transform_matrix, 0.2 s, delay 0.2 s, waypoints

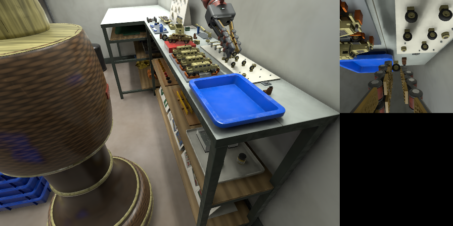R 638 12 865, 1 -84 -54, 100 0 1, 15. Base. Camera 303 -500 1052, 16 77 -62, 97 -23 -4
matrix: 0.004 1.000 0.005 0.638 0.538 0.002 -0.843 0.012 -0.843 0.006 -0.538 0.865; gripper: 0.015
base: 0.000 0.000 0.000

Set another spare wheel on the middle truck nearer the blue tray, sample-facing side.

matrix: 0.005 1.000 -0.011 0.581 0.527 -0.012 -0.850 0.065 -0.850 -0.001 -0.527 0.874; gripper: 0.008
base: 0.000 0.000 0.001
